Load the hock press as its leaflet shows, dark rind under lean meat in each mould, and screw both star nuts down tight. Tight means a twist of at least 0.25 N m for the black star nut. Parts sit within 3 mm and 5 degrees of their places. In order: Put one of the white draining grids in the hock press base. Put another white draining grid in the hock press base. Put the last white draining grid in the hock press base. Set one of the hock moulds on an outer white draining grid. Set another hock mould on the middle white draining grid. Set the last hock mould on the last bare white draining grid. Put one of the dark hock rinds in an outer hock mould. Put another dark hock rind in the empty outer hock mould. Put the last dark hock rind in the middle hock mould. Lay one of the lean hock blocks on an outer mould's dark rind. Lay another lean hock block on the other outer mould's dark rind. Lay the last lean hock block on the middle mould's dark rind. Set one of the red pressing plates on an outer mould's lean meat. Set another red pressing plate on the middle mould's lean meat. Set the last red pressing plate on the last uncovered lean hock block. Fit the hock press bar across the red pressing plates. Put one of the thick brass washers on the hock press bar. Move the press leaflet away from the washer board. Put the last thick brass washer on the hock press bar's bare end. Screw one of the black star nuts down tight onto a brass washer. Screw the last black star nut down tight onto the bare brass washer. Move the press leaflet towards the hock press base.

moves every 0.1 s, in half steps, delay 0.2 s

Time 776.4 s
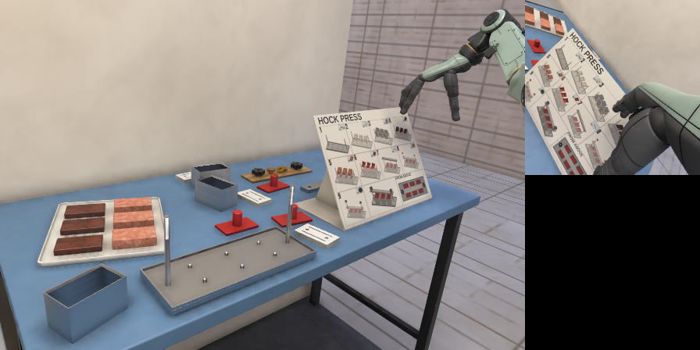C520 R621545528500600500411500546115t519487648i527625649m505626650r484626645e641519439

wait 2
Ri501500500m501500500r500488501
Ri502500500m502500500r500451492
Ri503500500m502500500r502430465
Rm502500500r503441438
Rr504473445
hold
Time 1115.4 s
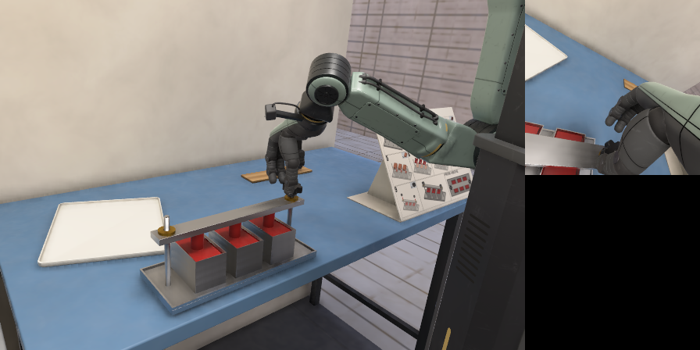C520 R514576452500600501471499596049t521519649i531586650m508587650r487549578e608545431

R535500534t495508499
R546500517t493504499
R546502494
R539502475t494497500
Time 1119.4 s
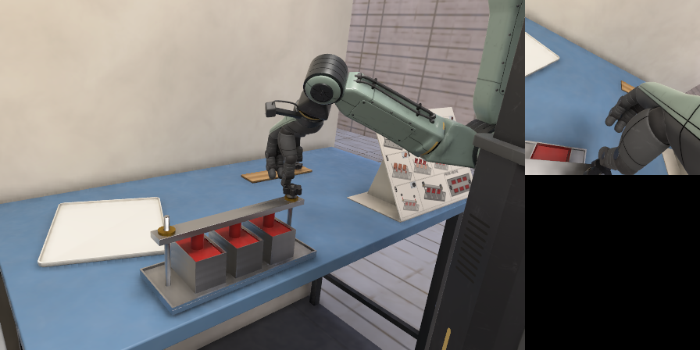C520 R518576461500600501471499596036t519531648i531586650m508587650r487549579e615545430

R521502459t500491501
R500504455t501492501
R480502460t503494501
R466502472t505496501
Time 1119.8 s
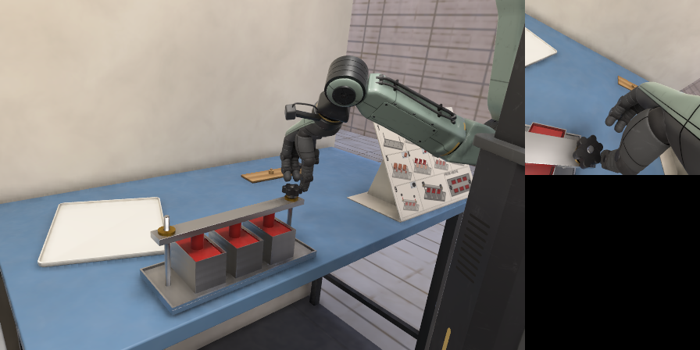C520 R524576454499600501470498596042t515526648i531586650m508587650r487549579e620544432

R455500489t506499500
R455500507t506502500
R465498525t506505500
R478498538t504508500
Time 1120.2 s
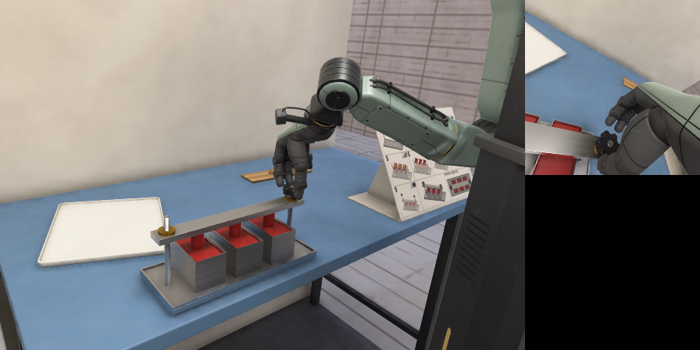C520 R517577450500600501470499595050t517518649i531586650m508587650r487549579e611545431

R497500546t502510499
R517500544t498511499
R537500531t495509499
R547500511t493505499
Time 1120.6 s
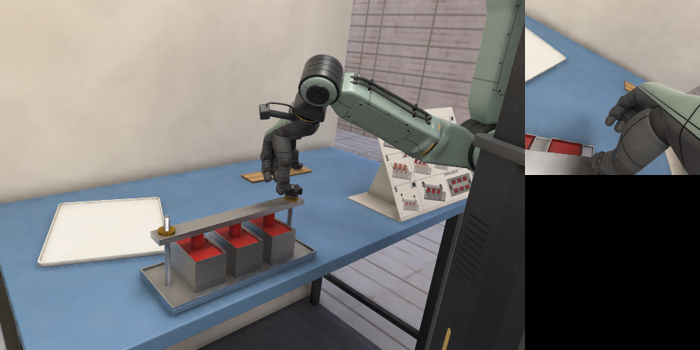C520 R514577458500600501471499596044t526523649i531586650m508587650r487549579e610545431

R549502490t492501499
R539502472t493496500
R521504459t495493501
R503504454t498491502
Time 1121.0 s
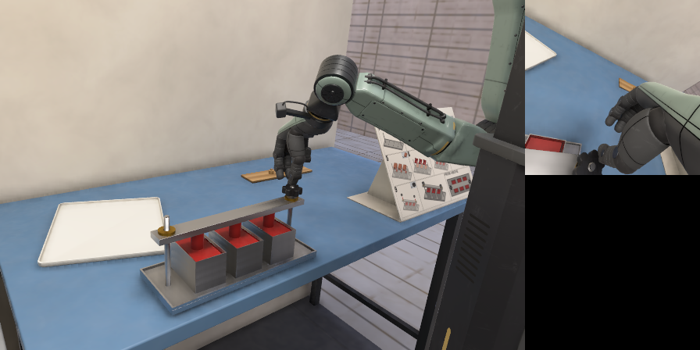C520 R523576459499600501471499596033t520534647i531586650m508587650r487549579e619544431

R482504458t501489502
R465502469t504490502
R455500489t507494501
R455500507t509497501
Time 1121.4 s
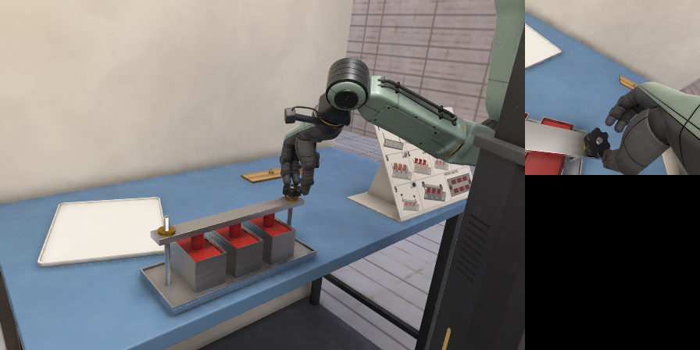C520 R522577450500600501470498595042t512526648i531586650m508587650r487549579e616545432

R462500526t509502500
R476498539t508507500
R495498546t505512499
R515500545t501515499
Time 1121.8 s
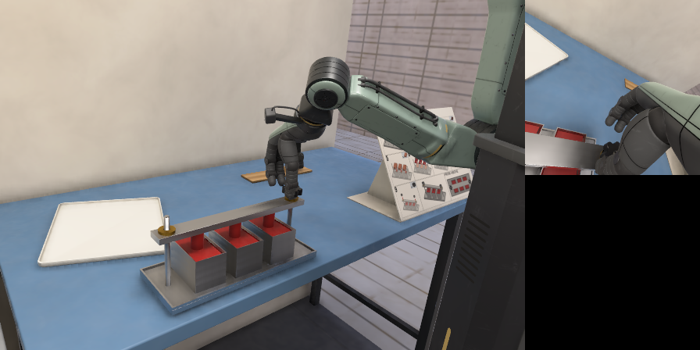C520 R514577453500600501470499595054t520513649i531586650m508587650r487549579e609545431

R538500533t497517499
R549500516t494513499
R551502494t492506499
R543502473t490500500
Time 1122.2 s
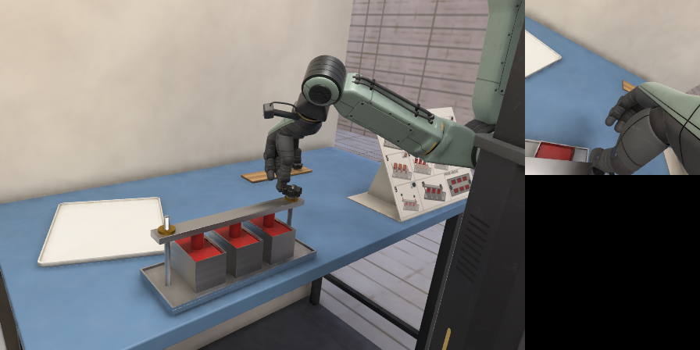C520 R517577460499600501471499596038t531529648i531586650m508587650r487549579e615545430

R527504458t487492501
R516508456t487484503
R516506467t486472506
R521502478t487462508
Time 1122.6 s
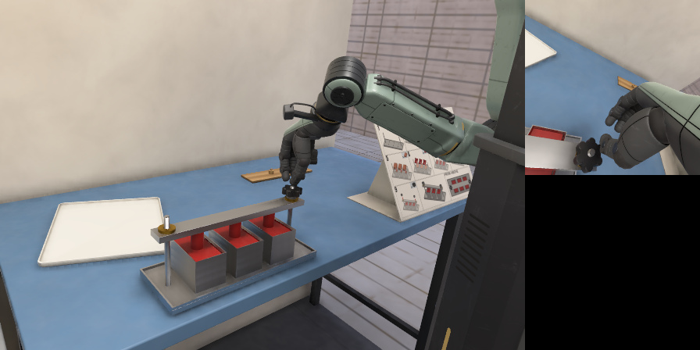C520 R523577456499600502471498596014t525553642i531586650m508587650r487549579e620544432

R519502481t488454508
Rt498464503
Rt505495501
Rt508510500r500500501
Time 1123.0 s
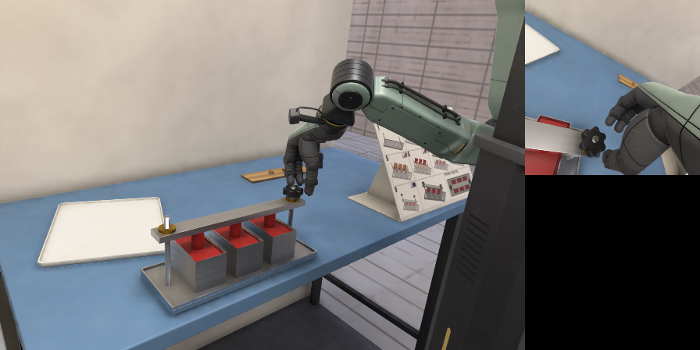C520 R527577452499600501471498596051t511517649i531586650m508587650r487549579e622544433

Rt507515500
Rt504510499
R503498499t502505500
R502498501
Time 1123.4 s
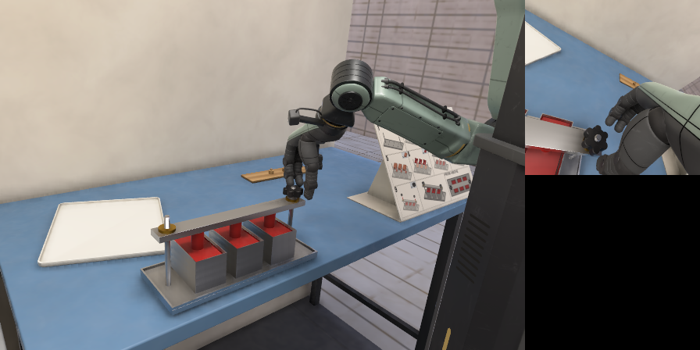C520 R526577452500600501470499596045t518522649i531586650m508587650r487549579e622544433

hold
hold
hold
R501482498t500499500i500501500m500501500
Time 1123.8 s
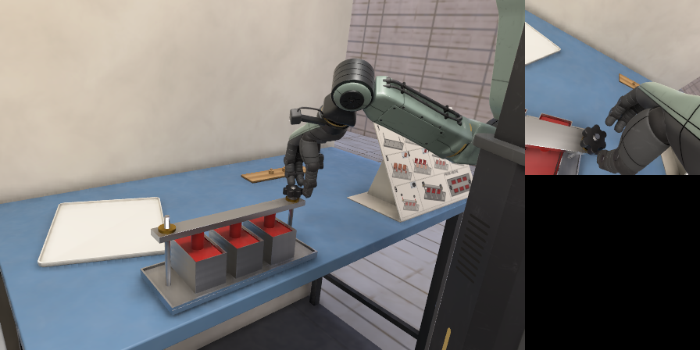C520 R526577452500600501470499596042t519526649i531586650m508587650r487549579e622544432

R501466498t500497500i500503500m500503500
R500456500
R499456502
R500472500
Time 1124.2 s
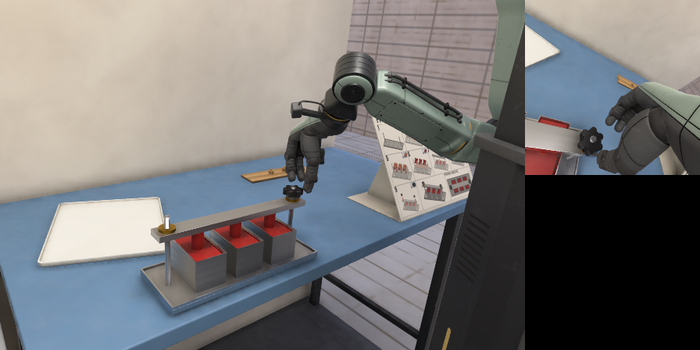C520 R526572452499600501470499596045t519524649i531588650m508589650r487549580e620544432

hold
hold
hold
hold
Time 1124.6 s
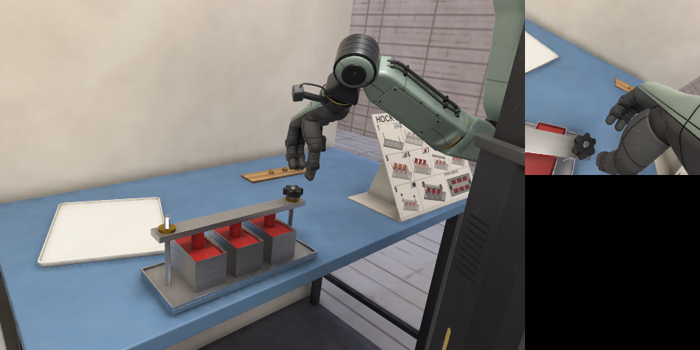C520 R526567452500600501470499596047t519523649i531589650m508590650r487549580e618544432

hold
R497500501
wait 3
R500496500
R500482500e500482500
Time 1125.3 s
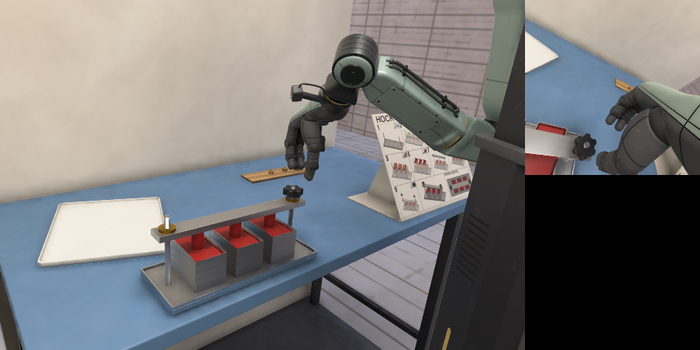C520 R526567452500600501470499596047t519523649i531589650m508590650r487549580e618544432

R500466500e500464500
R501460498e500458500
R501464498e502460501
R500474500e502470501
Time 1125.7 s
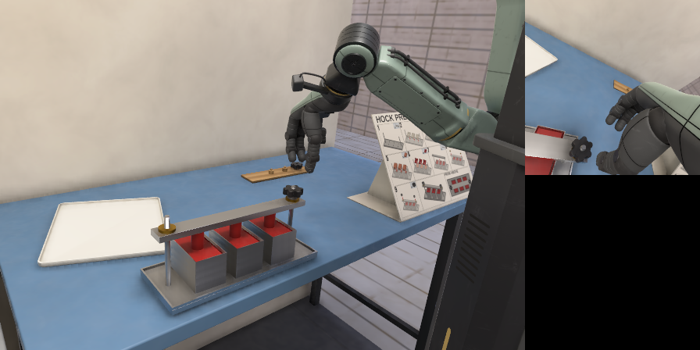C520 R526561452500600501470499596047t519523649i531589650m508590650r487549580e618538432

hold
hold
R500498500
hold
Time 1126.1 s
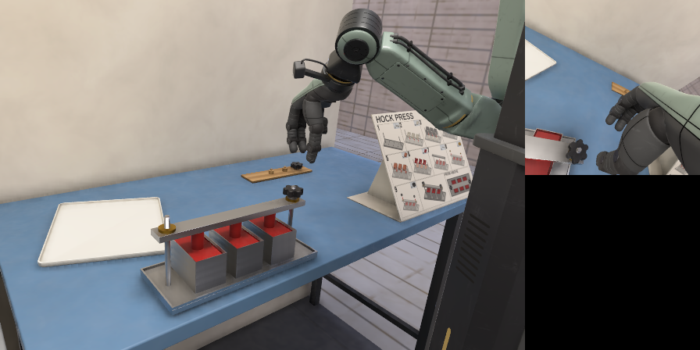C520 R526558452500600501470499596047t519523649i531589650m508590650r487549580e618534432

hold
R503506518
R503512540
R506516558500502500500
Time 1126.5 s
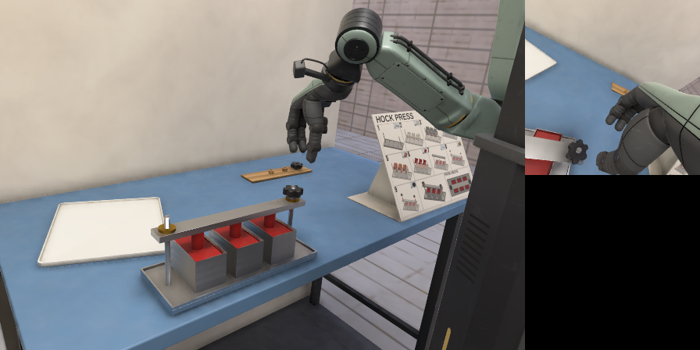C520 R526558453500600501470499595048t519523649i531589650m508590650r487549580e618534432

R507520573
R506524584502502501500
R508526590
R510528593
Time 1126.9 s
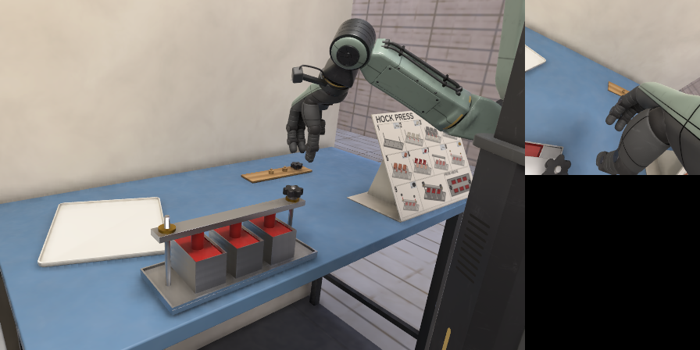C520 R527562469500600500471500596048t519523649i531589650m508590650r487549580e620534428

R509528598504502500500
R510530601
R509530602503502502500
R508530604503504502500
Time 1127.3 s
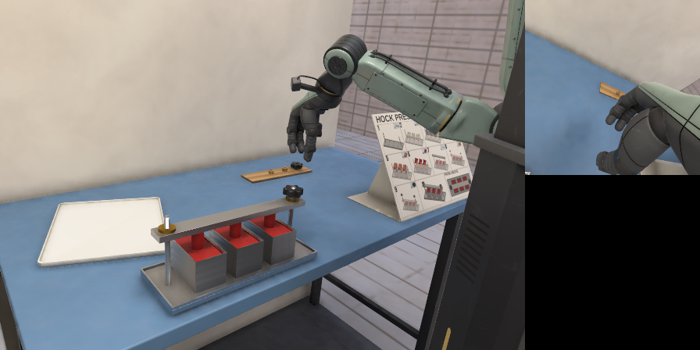C520 R529569490500600501472499596048t519523649i531589650m508590650r487549580e616535425

R508530604
R509530602
R509530602503502499500
R508530604
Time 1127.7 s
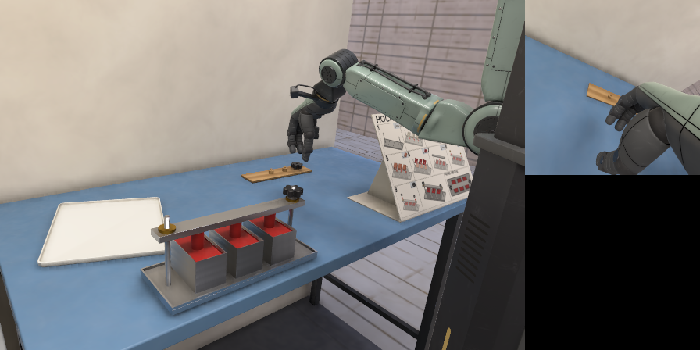C520 R531576513500600501474499596048t519523649i531589650m508590650r487549580e607535428

R508528604504502500500
R508528604
R508530604503504502500
R511530603
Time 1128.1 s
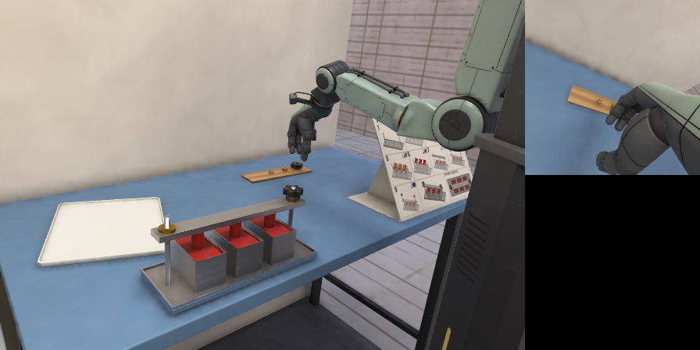C520 R533582536500600501475499597048t519523649i531589650m508590650r487549580e598535439

R509530602503502499500
R508528604503502499500
R508528604
R508528600504502500500
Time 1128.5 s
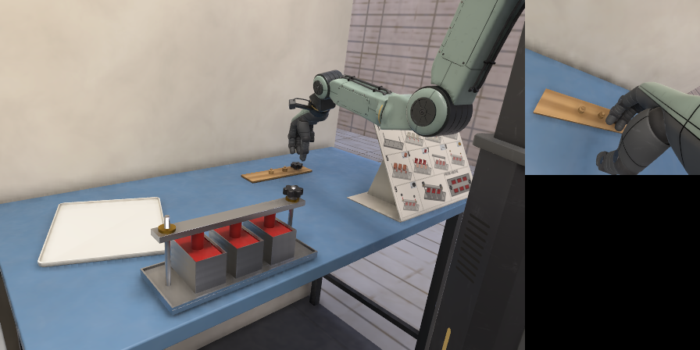C520 R535589559500600501477499597048t519523649i531589650m508590650r487549580e590531455

R507526594
R505520579
R503514559502502501500
R502508534
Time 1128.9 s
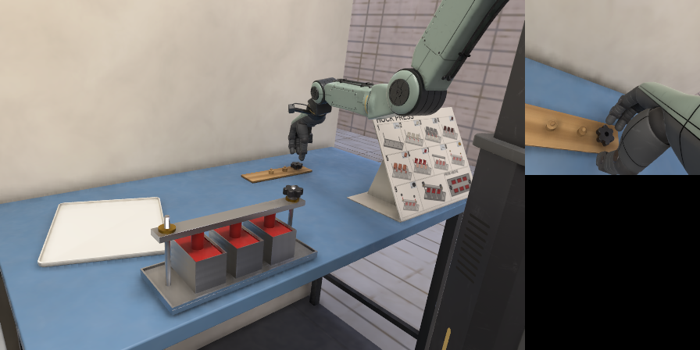C520 R537595580500600502477498597048t519523649i531589650m508590650r487549580e585524473

hold
R500500500
hold
hold
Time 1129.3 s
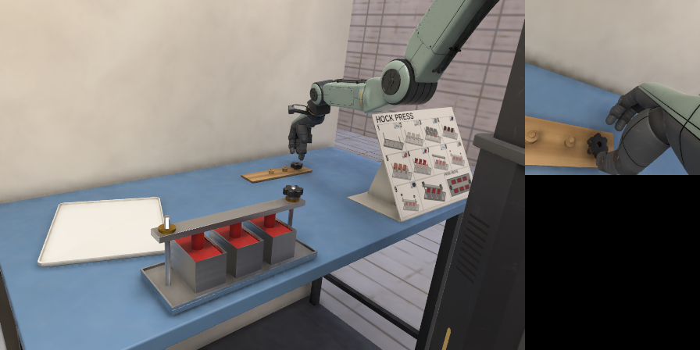C520 R538596584499600503478497598048t519523649i531589650m508590650r487549580e584522477

R499512502
R496530502501500498500
R497538501
R498536499
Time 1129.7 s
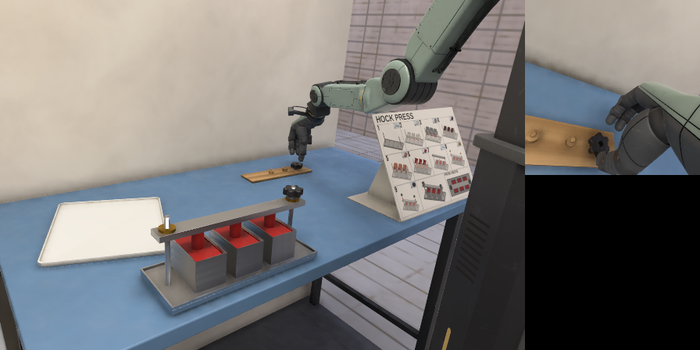C520 R537600584500600503478497598048t519523649i531589650m508590650r487549580e583521478

R500530500
R500522500
R501514498
hold
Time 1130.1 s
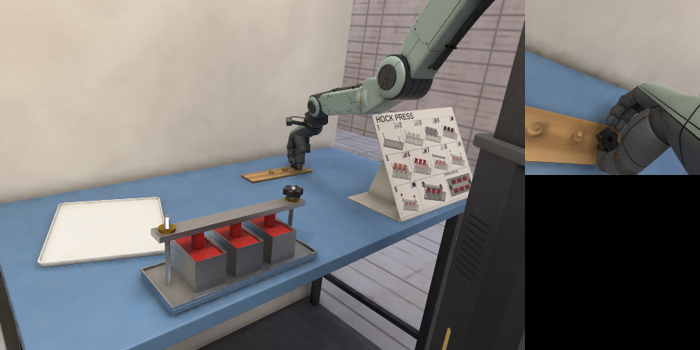C520 R537607584500600503478497598048t519523649i531589650m508590650r487549580e582519481

hold
Rt500502500i500499500
Rt500505500i500496500m500496500
Rt500506500i500495500
Rt500505500i500495500m500495500
